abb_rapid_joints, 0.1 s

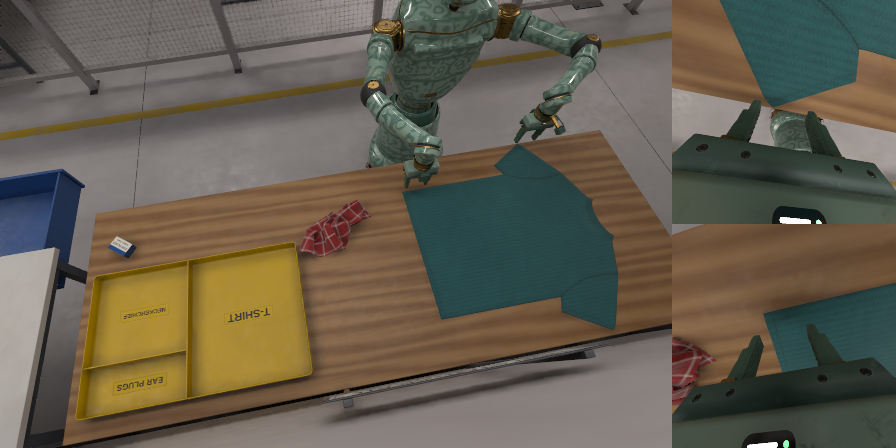R joints 106 26 -86 55 126 -114 66, 676 -234 84, 1 1 -100, -2 100 1, 62. L joints 111 47 -93 99 129 -109 87, 552 243 81, 0 -1 -100, 1 -100 1, 62. Torso joints 191. Base. Camera 1278 -608 1137, -42 5 -91, 17 99 -3
T_ROB_R: MoveAbsJ [106.4,25.9,-86.0,55.2,126.3,-114.3,66.2], vmax, fine, tool0;
T_ROB_R: g_MoveTo 61.9;
T_ROB_L: MoveAbsJ [110.7,47.3,-93.0,98.5,129.1,-109.2,87.0], vmax, fine, tool0;
T_ROB_L: g_MoveTo 62.0;
Set_torso [190.6];
Set_base [0.0,0.0,0.0];

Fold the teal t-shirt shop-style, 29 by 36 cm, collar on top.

T_ROB_R: MoveAbsJ [104.3,25.9,-85.8,55.2,124.0,-112.0,64.9], vmax, fine, tool0;
T_ROB_R: g_MoveTo 54.9;
T_ROB_L: MoveAbsJ [108.3,47.4,-93.0,98.6,126.2,-107.1,86.0], vmax, fine, tool0;
T_ROB_L: g_MoveTo 55.0;
Set_base [-0.1,0.0,0.0];
